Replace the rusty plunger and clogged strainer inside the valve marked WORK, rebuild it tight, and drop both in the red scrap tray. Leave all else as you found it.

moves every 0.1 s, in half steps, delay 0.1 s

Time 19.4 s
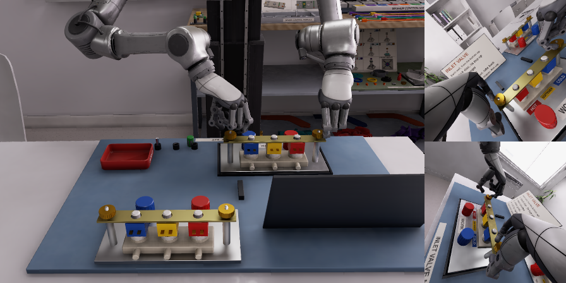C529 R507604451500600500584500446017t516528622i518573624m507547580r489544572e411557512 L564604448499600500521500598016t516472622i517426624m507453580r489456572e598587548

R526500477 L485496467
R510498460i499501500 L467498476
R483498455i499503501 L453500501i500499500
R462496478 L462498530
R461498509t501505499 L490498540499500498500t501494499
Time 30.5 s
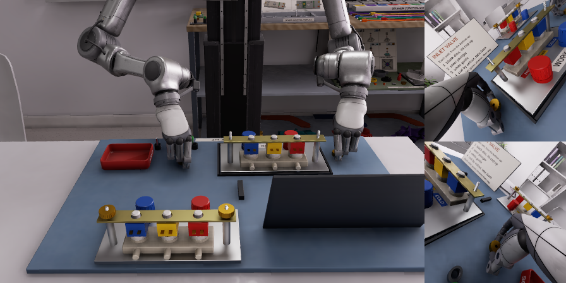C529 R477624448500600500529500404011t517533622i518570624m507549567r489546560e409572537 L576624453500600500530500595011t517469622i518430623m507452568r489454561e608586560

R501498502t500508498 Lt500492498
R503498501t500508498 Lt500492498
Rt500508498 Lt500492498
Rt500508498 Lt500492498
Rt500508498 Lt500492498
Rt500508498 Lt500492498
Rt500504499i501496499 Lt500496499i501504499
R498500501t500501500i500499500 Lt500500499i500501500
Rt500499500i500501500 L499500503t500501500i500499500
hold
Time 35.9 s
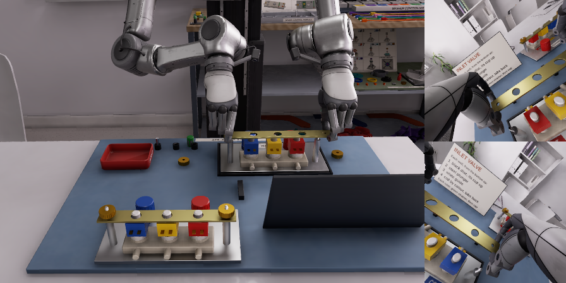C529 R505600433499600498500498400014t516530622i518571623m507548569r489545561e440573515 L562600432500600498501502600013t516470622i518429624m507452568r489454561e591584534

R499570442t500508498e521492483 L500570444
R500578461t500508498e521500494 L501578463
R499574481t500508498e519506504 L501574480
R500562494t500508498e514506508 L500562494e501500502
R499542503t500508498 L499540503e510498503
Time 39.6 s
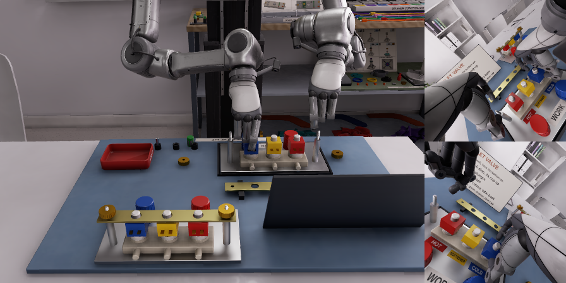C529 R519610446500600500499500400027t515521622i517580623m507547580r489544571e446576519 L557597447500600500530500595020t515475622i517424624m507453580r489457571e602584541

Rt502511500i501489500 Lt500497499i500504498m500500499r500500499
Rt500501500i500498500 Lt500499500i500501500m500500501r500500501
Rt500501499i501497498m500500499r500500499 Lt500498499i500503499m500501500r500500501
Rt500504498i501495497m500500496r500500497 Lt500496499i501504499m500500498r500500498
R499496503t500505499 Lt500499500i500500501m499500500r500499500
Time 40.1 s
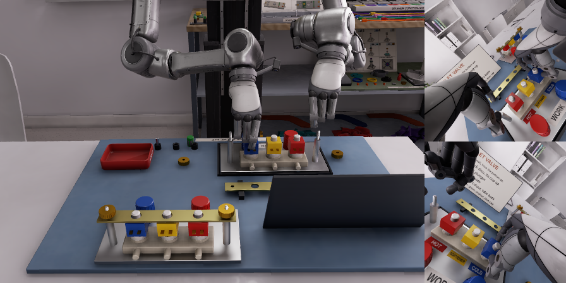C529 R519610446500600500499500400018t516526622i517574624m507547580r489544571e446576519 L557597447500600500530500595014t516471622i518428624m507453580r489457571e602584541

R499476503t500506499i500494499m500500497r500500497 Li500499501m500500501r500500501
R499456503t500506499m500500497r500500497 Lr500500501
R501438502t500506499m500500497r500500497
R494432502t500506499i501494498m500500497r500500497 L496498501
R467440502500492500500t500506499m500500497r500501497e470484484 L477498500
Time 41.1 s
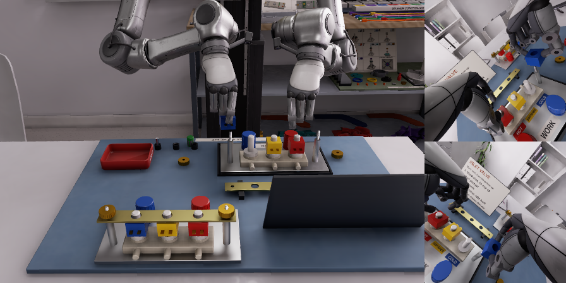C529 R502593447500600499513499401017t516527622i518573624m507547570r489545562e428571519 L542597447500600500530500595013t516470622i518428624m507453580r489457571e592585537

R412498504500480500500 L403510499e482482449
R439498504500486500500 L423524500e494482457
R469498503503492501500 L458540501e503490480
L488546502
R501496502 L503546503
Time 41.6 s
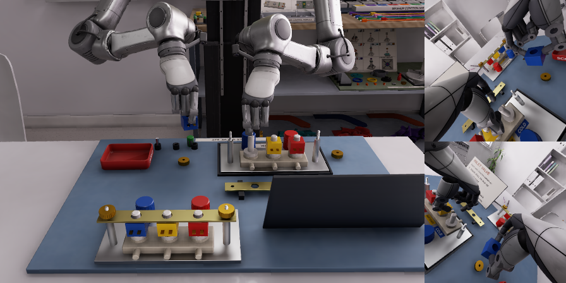C529 R482593448500600500528500404018t516527622i518573624m507548568r489546561e407565526 L520602446501600500530500595013t516470622i518428624m507453580r489457571e588581527

L505536502
L503520501500500500500
L501506502
hold
R503498501
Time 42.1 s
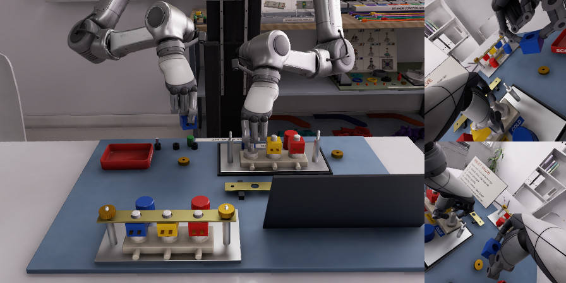C529 R482593448500600500529500404018t516527622i518573624m507548568r489546561e407565526 L520610446500600500530500595013t516470622i518428624m507453580r489457571e588582530

hold
hold
hold
R503498501 L503498501
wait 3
Lt500497501i500504500
Lt501496501i501506500
Lt501495500
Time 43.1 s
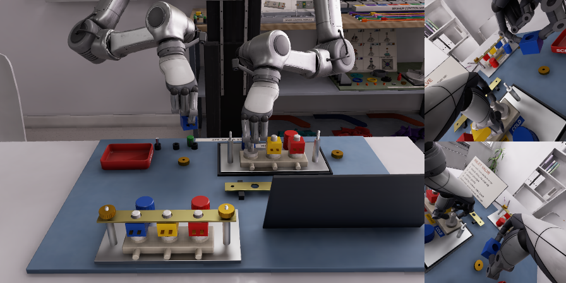C529 R482593448500600500529500404018t516527622i518573624m507548568r489546561e407565525 L520610446500600500530500595011t516469622i518430624m507453580r489457571e588582530

Lt501494500i501506500
Lt501494500i500506500
Lt501495500i500506500
Lt500498499i500502498
Lt500496498i501505497m500500497r500500498
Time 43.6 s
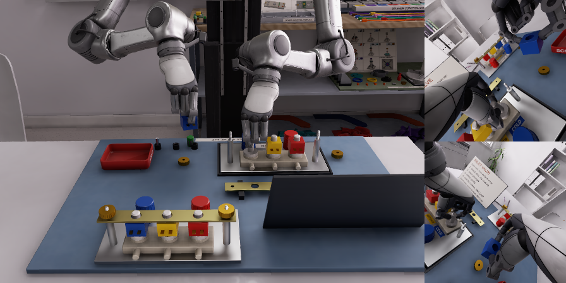C529 R482593448500600500529500404018t516527622i518573624m507548568r489546561e407565525 L520609446500600500530500595002t517463623i518436625m507453580r489457571e588582530

L501492502t500495498r500500497
L501476502t500494498i501506498m500500496r500500497
L501462502t500494498m500500497r500500497
L501456502t500495499m500500497r500500497
L501454502t500495498m500500497r500500497
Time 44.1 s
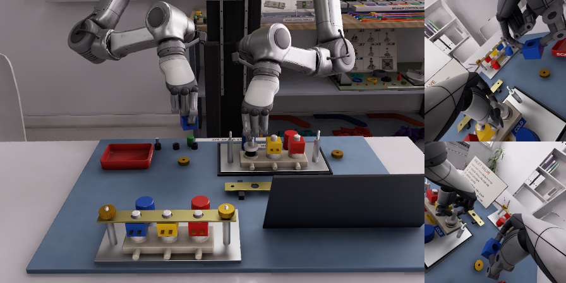C529 R482593448500600500529500404018t516527622i518573624m507548568r489546561e407565525 L520605446500600500530500595001t517463622i519437624m507453576r489456567e588582529

L501460502
L501472502t500495498m500500497r500499497
L501486502
Lt500495499m500499497
Lt500495499r500499499
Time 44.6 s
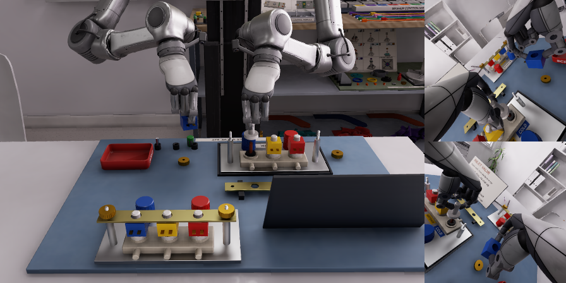C529 R482593448500600500529500404018t516527622i518573624m507548568r489546561e407565525 L520598446500600500530500595001t518463622i519437624m507453572r489456563e587581526

hold
R506504504500504500500 L501492502
R512514508500510500500 L503480501
R520532512498518501500 L520472503
R526548518498528501500 L553472503
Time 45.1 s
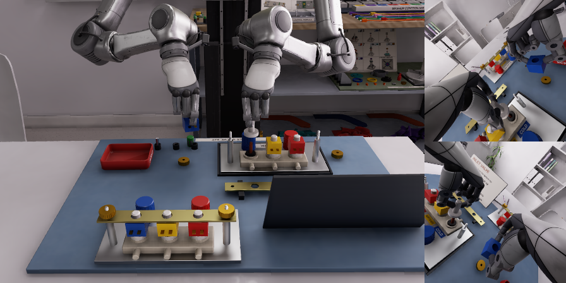C529 R483595449500600500524500403018t516527622i518573624m507548568r489546561e409566526 L520595446500600500530500595002t517463622i519437624m507452570r489455562e587580525

R533558519500532500500 L586480506e564492512
R533556519500532500500 L605490505
R525558516498526501500 L611496504
R513564510 L609498505
R503562503 L596498506
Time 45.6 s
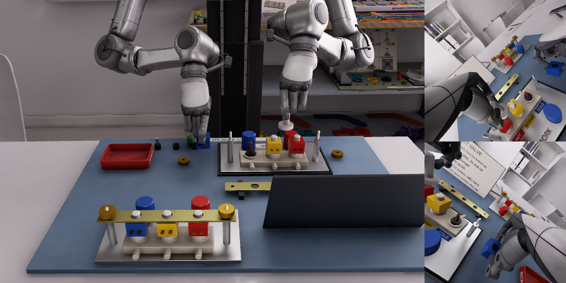C529 R490610453500600500500500400018t516527622i518573624m507548568r489546561e422577533 L543592447500600500530500595002t517463622i519437624m507452570r489455562e602579530

R498550501 L574498504
R498530501 L546498502
R498512501 L522498502
hold
R499498503 Lt500495498
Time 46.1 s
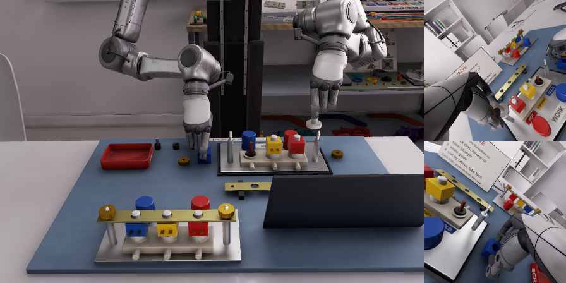C529 R490620452500600500499500400018t516527622i518573624m507548568r489546561e424579536 L557592448500600500530500595002t517463622i519437624m507452570r489455562e614577535

Lt500495498
Lt500495498
L498500501t500495499
R499498503 L496500501t500495499
Lt500495499
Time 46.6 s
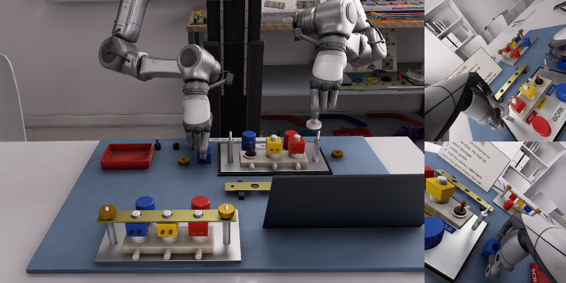C529 R490620453500600500499500400018t516527622i518573624m507548568r489546561e424579537 L557592447500600500530500595002t517463622i519437624m507452570r489455562e614577535

Lt500495498
R498498501 Lt500495498
Lt500495498
Rt500505499i501496499r500501499 Lt499495499
R499500503t500502500i500499500r500501500 Lt499495499
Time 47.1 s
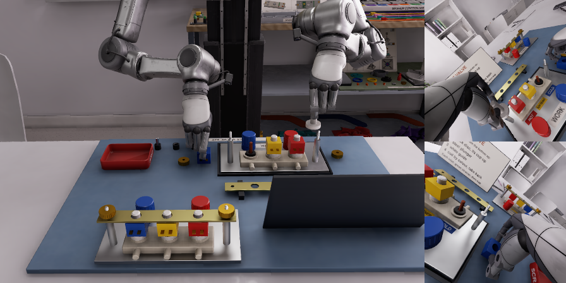C529 R490620452500600500499500400018t516527622i518573624m507548568r489546561e424579537 L557592447500600500530500595002t518463622i519437624m507452570r489455562e614577535

Rt500499500i500501500r500499500 Lt499495499
Rr500499501 Lt499495498
Rt500499500i500501500 Lt499495498
R501498502t500499500 Lt499495498
R501492502t499497500i499503500 Lt499495498
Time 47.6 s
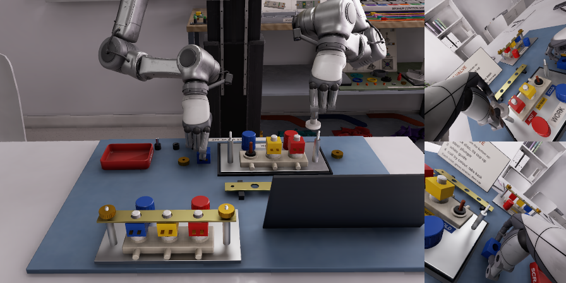C529 R490620453500600500499500400020t516525622i517574624m507548568r489546561e424579537 L557592448500600500530500595002t517463622i519437624m507452570r489455562e614577535

R501474502t499496500i499503500e494494485 Lt499495499
R501452502t500498500i500503500m500500501r500500501 Lt499495499
R510430498500498500500m500499506r500499505 Lt499495499
R526414494500492500500r500499506 Lt499495498
R550420491502484499500m500500507r500499506 Lt499495498
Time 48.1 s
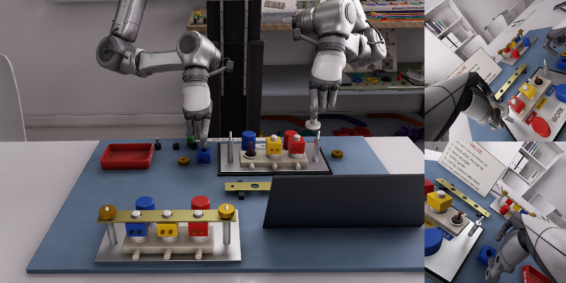C529 R491609452500600499501499400024t515522623i517578624m507547571r489545564e423578534 L557592448500600500530500595002t517463622i519437624m507452570r489455562e614577535

R571434485500478500500t500501500m500500506r500499505e537478434 Lt499495498
R590460483500474500500m500500505r500499504e546478435 Lt499495499
R595484480501472502500m500500504e551480444 Lt499495499
R588508483500474500500m500500502e548486458 Lt499495499i501506497
R570524488499480498500 Lt499495498
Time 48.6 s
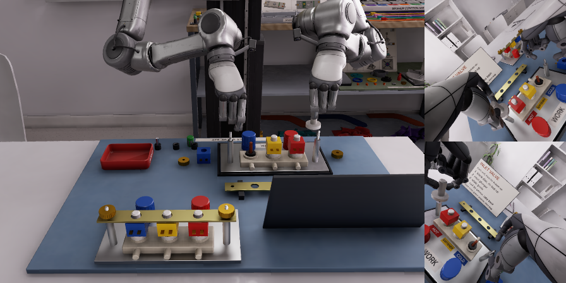C529 R512598448499600500521500402024t515523622i517578624m507547580r489543571e433573519 L557592447500600500530500595002t517463622i519437624m507452570r489455562e614577535

R538538494499488498500 Lt499495498
R513542499 Lt499495498
R499528503 Lt499495499
R497510503 Lt499495499i501505498
Lt499495499
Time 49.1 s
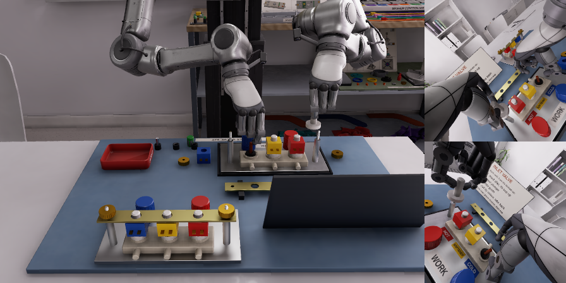C529 R519606446500600500529500404023t515523622i517578624m507547580r489543571e438573517 L557592448500600500530500595002t517463622i519437624m507452570r489455562e614577535

Lt499494498
R498502501t500502500i500497500 Lt499494498
R498520501t501505500i500494500 Lt499494498
R498536501t501505500 Lt499494498
R499528503t501505500i501494500 Lt499495499
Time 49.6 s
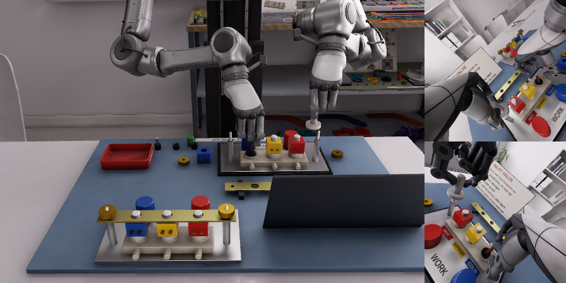C529 R519609446500600500529500404019t516526623i517574624m507547580r489543571e438574518 L557592447500600500530500595002t517463622i519437624m507452570r489455562e614577535

R499510503t501505500i501494500 Lt499495499
Rt501505500i501494500 Lt499495498
Rt501505500i501494500 Lt499494498
Rt501505500i501494500 Lt499494498
Rt501505500i500494500 Lt499495499
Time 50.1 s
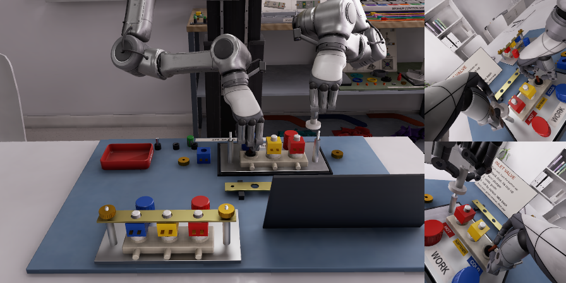C529 R519612446500600500529500404007t517534622i519566624m507547580r489543571e438575519 L557592447500600500530500595002t517463622i519437624m507452570r489455562e614577535

Rt501505500i500494500 Lt499495499
Rt501505500i500494500 Lt499495498
Rt501505500i501494499 Lt499494498
Rt500502499i500497498 Lt499494498
Rt500504498i501495497m500500498r500500498 Lt499495499
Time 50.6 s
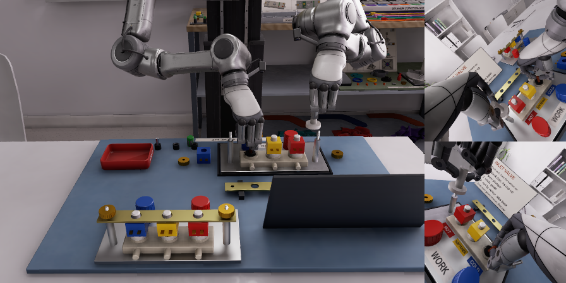C529 R519612446500600500529500404000t518539623i519560625m507547580r489543571e438575519 L557592447500600500530500595002t517463622i519437624m507452570r489455562e614577535

Rt500504498m500500496r500500497 Lt499495499
Rt500505499r500500497 Lt499495498
R499496503i501495498m500500497r500500497 Lt499494498
R499480503m500500497r500500497 Lt499494498
R500462500 Lt499495499
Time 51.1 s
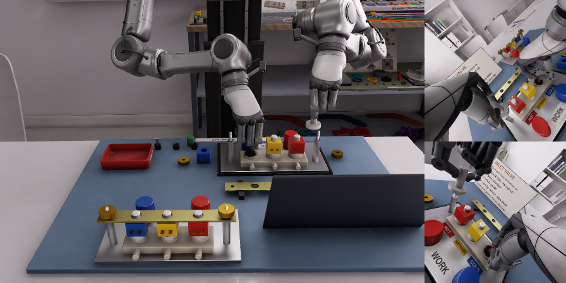C529 R519611446500600500529500404000t518539623i519559624m507547576r489544567e438575519 L557592447500600500530500595002t517463622i519437624m507452570r489455562e614577535

R500446500m500500497r500501498 Lt499495499
R495438504e493482477 Lt499495498
R472436515 Lt499494498
R444444526m500500499r500501499 Lt499494498
R418464538 Lt499495499
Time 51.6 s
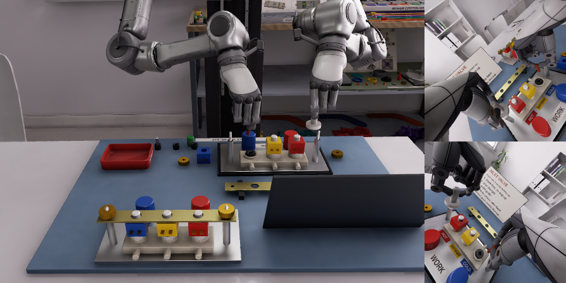C529 R516597448500600499529499404000t518539623i519559624m507547572r489545565e436572516 L557592447500600500530500595002t517463622i519437624m507452570r489455562e614577535

R400488547 Lt499495499
R394510552 Lt499495498
R393524550e403494572 Lt499494498
R397536548 Lt499494498
R400542547 Lt498495499
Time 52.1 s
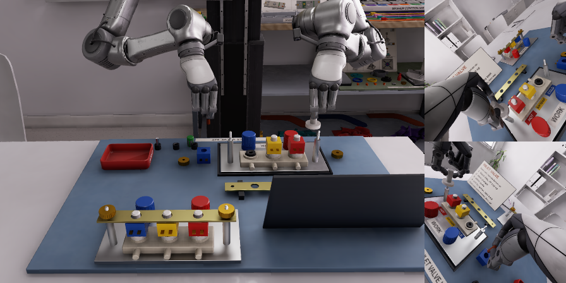C529 R490597459500600499529499404000t518539623i519559624m507547572r489545564e415572530 L557592448500600500530500595002t517463622i519437624m507452570r489455562e614577535

R408552544 Lt498495499
R417560541 Lt498495498
R446560527 Lt499494498
R473554515 Lt499494498
R493534505 Lt498494498
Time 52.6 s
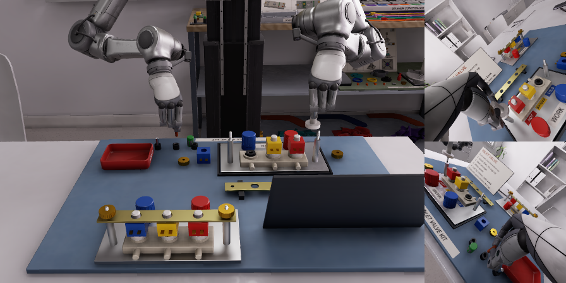C529 R471612468500600500529500404000t518539623i519559624m507547572r489545564e398569551 L557592448500600500530500595002t517463622i519437624m507452570r489455562e614577535

Lt498495498
R503500501 Lt498495498
Lt498495499
Lt498494499
Lt498494499
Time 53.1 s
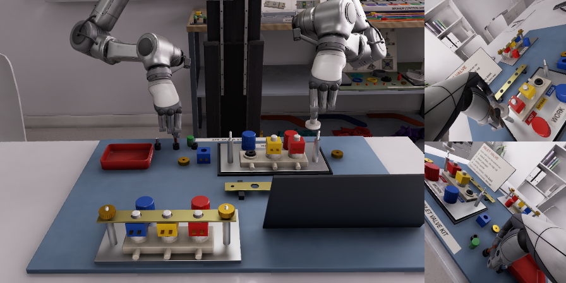C529 R470615469500600500529500404000t518539623i519559624m507547572r489545564e398570553 L557592448500600500530500595002t517463622i519437624m507452570r489455562e614577535

R501500502 Lt498494498
R501504502 Lt498495498
R501510502 Lt498495498
R500516500 Lt498495498
R499518503 Lt498494498
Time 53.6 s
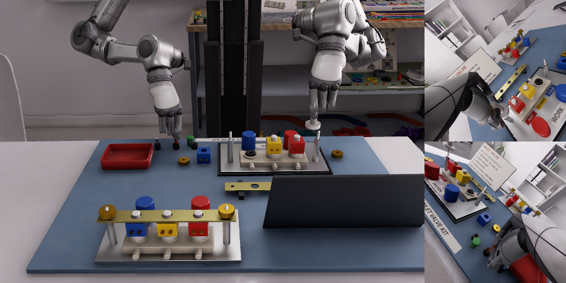C529 R470616469500600500529500404000t518539623i519559624m507547572r489545564e399570553 L557592448500600500530500595002t517463622i519437624m507452570r489455562e614577535

R499516503 Lt498494498
R500508504 Lt498495498
R501502502 Lt498495498
Lt498495498
Lt498495499
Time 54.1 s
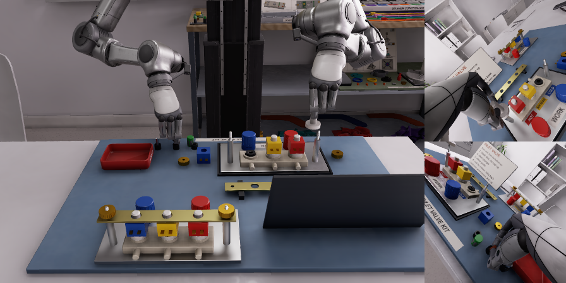C529 R470619469500600500529500404000t518539623i519559624m507547572r489545564e399571555 L557592448500600500530500595002t517463622i519437624m507452570r489455562e614577535

Lt498495499
R499500503t500502499i500498499 Lt498495499
Rt500501500i500499500 Lt498494498
R501500502t500499500i500501500 Lt498494498
R501500502 Lt498494498
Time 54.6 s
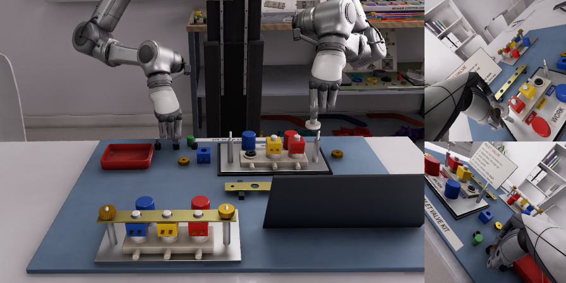C529 R470619469500600500529500404000t518539623i519560625m507547572r489545564e399571555 L557592448500600500530500595002t517463622i519437624m507452570r489455562e614577535

Rt500499500i500501500 Lt498494498
R501496502t500498500i500501500 Lt498494498
R501484502t499495500i499505500 Lt498494498
R501466502t499493500i499509499m500499503r500499504e487488483 Lt498494498
R482460503t499495499m500500506r500499505 Lt498495498
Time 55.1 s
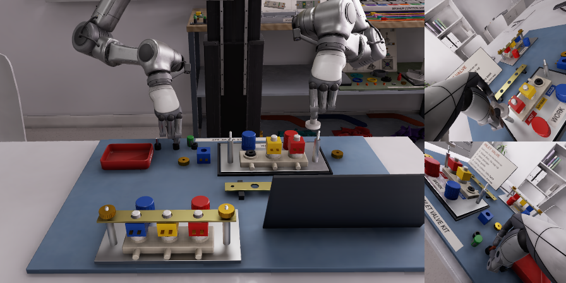C529 R470618469500600500529500404004t517535623i519564625m507547572r489545564e399571554 L557592447500600500530500595002t517463622i519437624m507452570r489455562e614577535

R449468502m500500507r500499505 Lt498495498
R435486504i500501500r500499504 Lt498495499
R446504504 Lt498495499
R468510501m500500501 Lt498494499
Lt498494498
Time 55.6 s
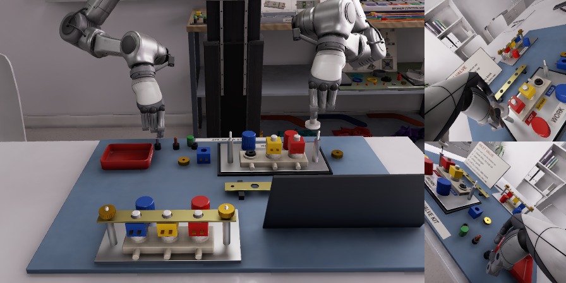C529 R459614469500600500529500404011t517531622i518570624m507547579r489543571e390564556 L557592448500600500530500595002t517463622i519437624m507452570r489455562e614577535

R498502501 Lt498494498
Lt498495498
Lt498495498
Lt498495498
Lt498494498
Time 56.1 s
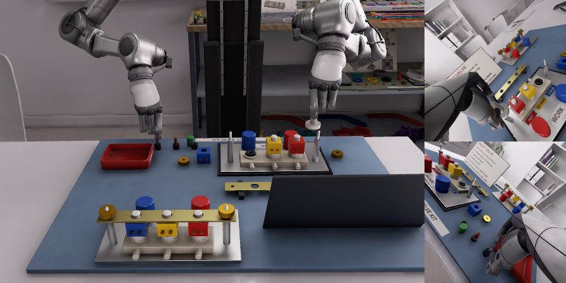C529 R458615469500600500529500404011t517531622i518570624m507547580r489543571e389564557 L557592447500600500530500595002t517463622i519437624m507452570r489455562e614577535

R501508502t500503500i500496500 Lt498494498
R501526502t501504500i501495500 Lt498495499
R501530502t501504500i501494499 Lt498495499
R501518502t501504500i501494499 Lt498495498
Rt501504500i500495500 Lt498494498
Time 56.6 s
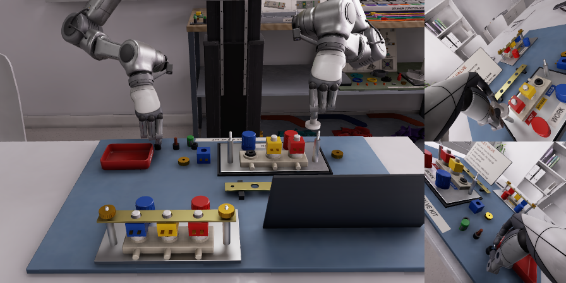C529 R458619469500600500529500404005t517535622i519565624m507547580r489543571e391565558 L557592448500600500530500595002t517463622i519437624m507452570r489455562e614577535

Rt501504500i500496500 Lt498494498
Rt501504500i500496500 Lt498495498
Rt501504500i500498500 Lt498495498
Rt500502500i500497499 Lt498495498
Rt500502499i501496498m500500497r500500497 Lt498495499
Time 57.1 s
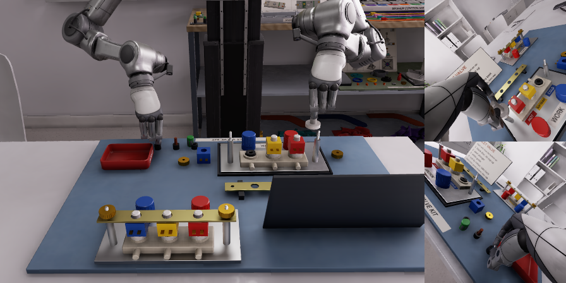C529 R458619469500600500529500404000t518540622i519561624m507547580r489543571e391565558 L557592448500600500530500595002t517463622i519437624m507452570r489455562e614577535

R501484502 Lt498495499
R501460502t500504499i501495498m500500496r500500497 Lt498494499
R512438498m500500497r500500497 Lt498494498
R529428491m500500497r500500497 Lt498494498
R553434482 Lt498495498
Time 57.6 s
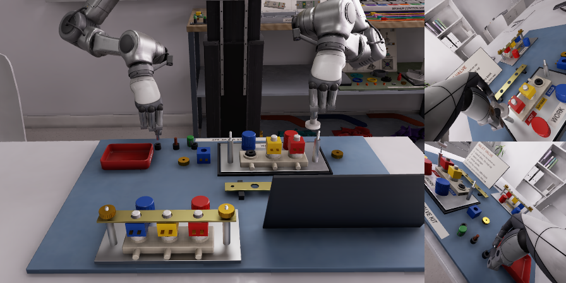C529 R459611468500600500529500404000t518539622i519560624m507547575r489543567e390564557 L557592448500600500530500595002t517463622i519437624m507452570r489455562e614577535

R577448472m500501497r500501498e545516423 Lt498495498
R595464468e564524415 Lt498495498
R598468466 Lt498495498
R598470466 Lt498495499
R597468467 Lt498495499
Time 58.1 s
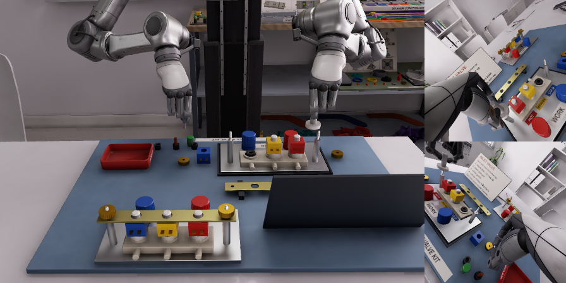C529 R480600461500600500529500404000t518540623i519560624m507548572r489544564e401568539 L557592447500600500530500595002t517463622i519437624m507452570r489455562e614577535

R597472467 Lt498494499
R598476466 Lt498494498
R600484466e587500432 Lt498494498
R600492466 Lt498495498
R589508470 Lt498495498
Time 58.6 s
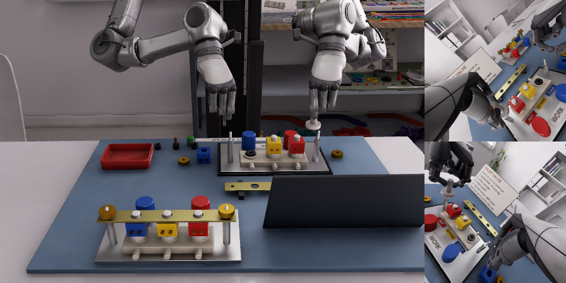C529 R506594451500600500529500404000t518540623i519560624m507548572r489544564e424571520 L557592447500600500530500595002t517463622i519437624m507452570r489455562e614577535

R572528476 Lt498495498
R546544485 Lt498494498
R518550495 Lt498494498
R501548502 Lt498495499
R497540503 Lt498495499
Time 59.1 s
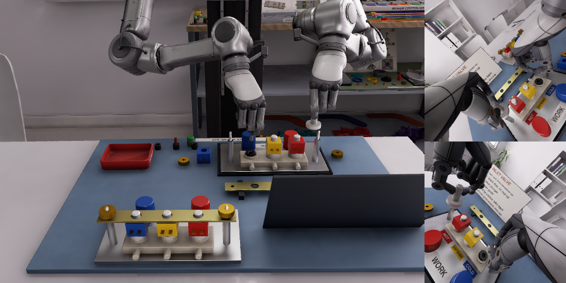C529 R519603447500600500529500404000t518540622i519560624m507548572r489544564e438572515 L557592447500600500530500595002t517463622i519437624m507452570r489455562e614577535

R499526503 Lt498495498
R498512501 Lt498494498
Lt498494498
Lt498495498
Lt498495498
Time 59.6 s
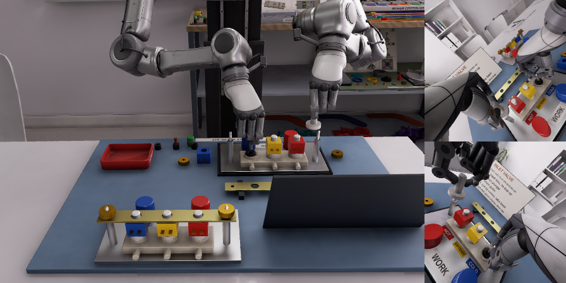C529 R519608447500600500529500404000t518540622i519560624m507548572r489544564e438574518 L557592447500600500530500595002t517463622i519437624m507452570r489455562e614577535

Lt498495498
R499500503 Lt498495499
R498504501 Lt498495499
R498508501 Lt498494499
R500512500e499496496 Lt498494498
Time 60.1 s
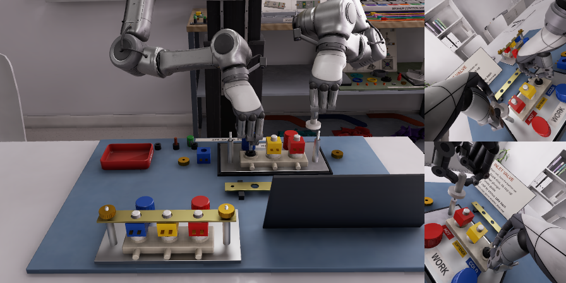C529 R519609446500600500529500404000t518540622i519560624m507548572r489544564e438574518 L557592447500600500530500595002t517463622i519437624m507452570r489455562e614577535

R500516500 Lt498494498
R498512501 Lt498495498
R498504505 Lt498495498
Lt498495498
Lt498494498
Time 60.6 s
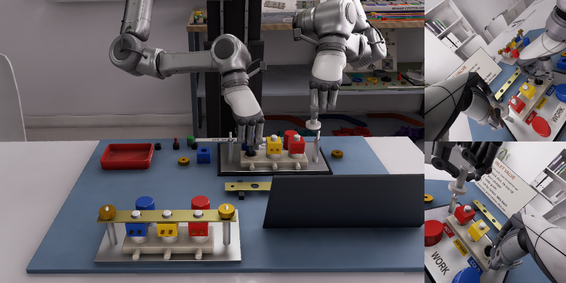C529 R519612446500600500529500404000t518540622i519560624m507548572r489544564e438574518 L557592447500600500530500595002t517463622i519437624m507452570r489455562e614577535

Lt498494499
Lt498495499
Ri500497499r500501499 Lt498495498
Rt500501500i500499500r500501500 Lt498494498
R501500502t500499500i500501500r500499500 Lt498494498
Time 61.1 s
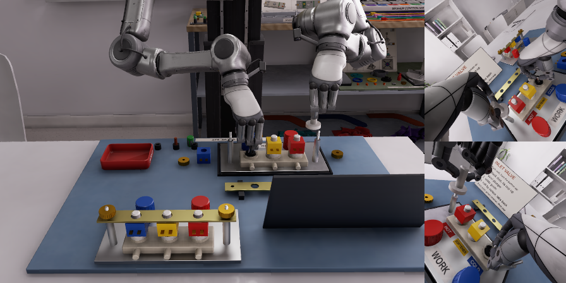C529 R519612447500600500529500404000t518540622i519560624m507548572r489545564e437574518 L557592448500600500530500595002t517463622i519437624m507452570r489455562e614577535

Rr500499501 Lt498495498
Rt500499500i500501500 Lt498495498
R498498501t500499500i500501500 Lt498495498
R498492501t500497500i500503500 Lt498495499
R498472501t499494500i499507500m500500503r500500502 Lt498494499
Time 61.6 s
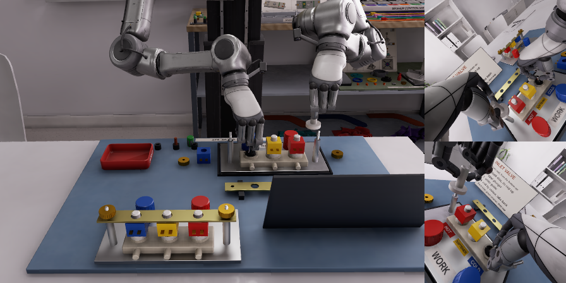C529 R519612446500600500529500404001t518538623i519562624m507548572r489544565e438574518 L557592447500600500530500595002t517463622i519437624m507452570r489455562e614577535

R495450504t499491499i499510499m500499505r500499504 Lt498494499
R481434505500506500500t498489499i498511499m499500506r500499505 Lt498494498
R461434509500512500500t498489500i498511500m499499505r500500504 L494498502t498495498
R435456514500520500500t498489500i498511500r500500503 L475498501t498495498
R414484520501524502500t499494500i499507500m500500502e451506529 L451498500t498495498
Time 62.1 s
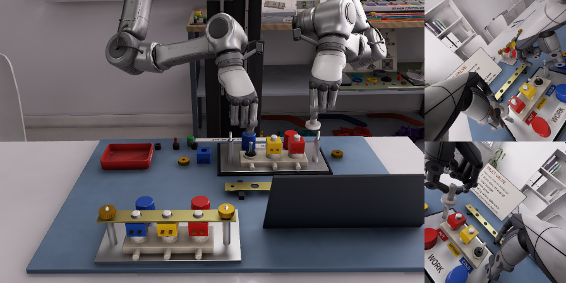C529 R514599447501600499523499403022t515524622i517576624m506547578r489543570e436572517 L556592447500600500530500595002t517463622i519437624m507452570r489455562e613577535

R404510522503528501500e447510542 L420498499t498494498
R407530521502526499500e451512551 L400496498t498494498
R425556518500522500500e463516555 L392496497t498495498
R447574514499516503500e476516548 L392498499t498495498
R471568509 L401506500t498495498
